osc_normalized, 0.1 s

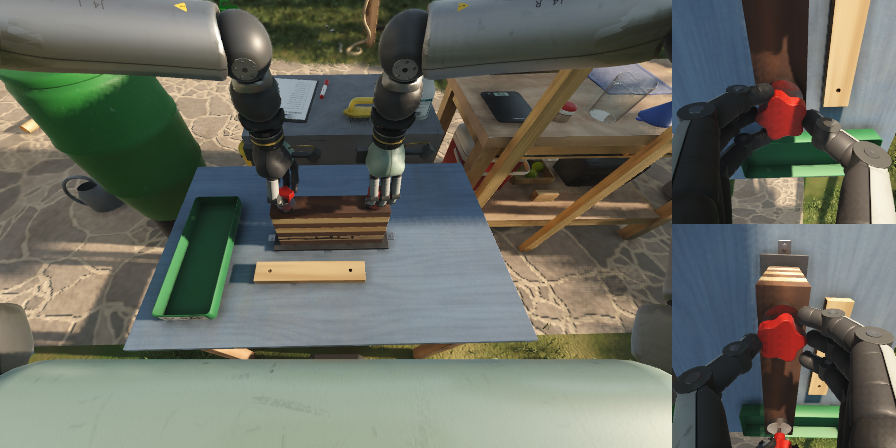R 517 -96 211, 0 0 -100, -99 -13 0, 39, tips 0 -29 145, 23 21 146, 0 27 147, -23 21 145. L 512 125 212, 1 0 -100, -99 11 -1, 37, tips 0 25 144, 23 -18 145, 0 -30 147, -23 -16 144. Base. Head 0 56. Camera 127 0 656, 56 0 -83, 0 -100 0

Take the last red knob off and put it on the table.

[0.000, 0.000, 0.000, 0.000, 0.000, 0.000, 0.64, 0.000, 0.020, -0.009, 0.000, -0.011, 0.001, 0.000, -0.015, -0.007, 0.000, -0.011, 0.001, 0.000, 0.000, 0.000, 0.000, 0.000, 0.000, 0.65, 0.000, 0.007, 0.007, 0.000, 0.000, 0.000, 0.000, 0.012, -0.011, 0.000, 0.000, 0.000, 0.000, 0.000, 0.000, 0.000, 0.000]
